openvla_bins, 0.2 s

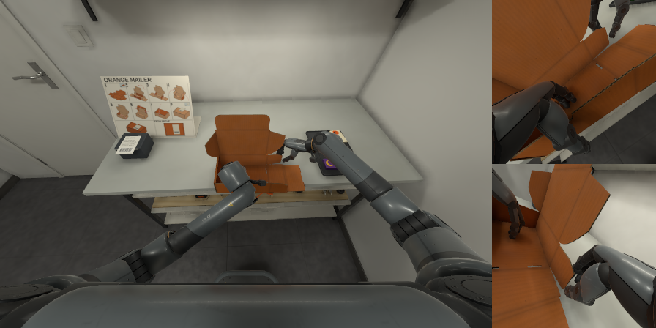R 170 -32 773, -32 56 76, -70 -68 21, 14, tips 17 31 124, 25 62 124, 6 62 124, -14 62 121. L -22 91 692, -1 69 72, 1 73 -69, 77, tips 16 0 124, 28 -95 125, 6 -92 125, -17 -93 121. Base. Head 0 52. Camera 1444, 0 -62 -79

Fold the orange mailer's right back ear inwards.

129 146 115 128 127 128 37 128 128 128 128 128 128 128 128 128 128 128 128 128 128 128 128 128 128 216 128 128 128 128 128 128 128 128 128 128 128 128 128 128 128 128 128
